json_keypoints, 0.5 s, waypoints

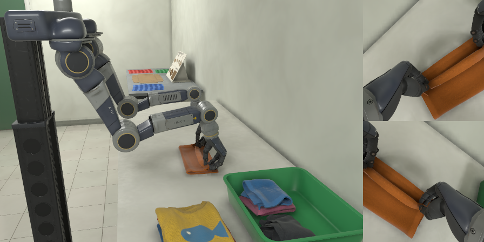R 528 -96 832, -41 15 -90, 91 7 -40, 3, tips 14 41 123, 21 58 125, 4 59 125, -13 57 122, -28 57 110. L 542 105 832, -41 -7 -91, -91 13 40, 0, tips 16 -39 125, 21 -52 126, 4 -53 126, -13 -52 122, -29 -56 110. Base. Camera 233 -1191 1377, 16 94 -31, 98 -18 -1
{"right": {"points": [576.9, -113.3, 940.5, 517.5, -96.5, 836.9, 538.3, -95.0, 827.8], "thumb": [14.1, 41.0, 122.5], "index": [21.3, 58.4, 125.1], "middle": [3.7, 59.1, 124.8], "ring": [-12.8, 57.0, 122.1], "little": [-28.3, 57.0, 109.9]}, "left": {"points": [591.8, 113.0, 940.5, 533.1, 106.2, 835.6, 551.2, 103.7, 827.5], "thumb": [15.9, -39.3, 124.8], "index": [21.1, -52.3, 126.2], "middle": [4.2, -53.4, 125.6], "ring": [-12.7, -52.3, 121.7], "little": [-29.1, -55.8, 110.2]}, "base": [0.0, 0.0, 0.000]}

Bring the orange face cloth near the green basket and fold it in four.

{"right": {"points": [579.5, -112.6, 945.1, 507.7, -98.6, 845.3, 563.4, -94.2, 823.8], "thumb": [15.0, 19.2, 124.1], "index": [21.3, 74.9, 125.1], "middle": [3.7, 74.5, 124.8], "ring": [-12.8, 74.3, 121.6], "little": [-27.9, 76.5, 109.4]}, "left": {"points": [593.6, 111.6, 945.6, 521.5, 108.0, 845.2, 577.0, 100.6, 823.6], "thumb": [15.3, -19.3, 124.3], "index": [21.2, -74.5, 125.6], "middle": [4.2, -74.3, 125.3], "ring": [-12.8, -74.2, 121.3], "little": [-27.9, -76.8, 108.7]}, "base": [0.1, 0.0, 0.000]}
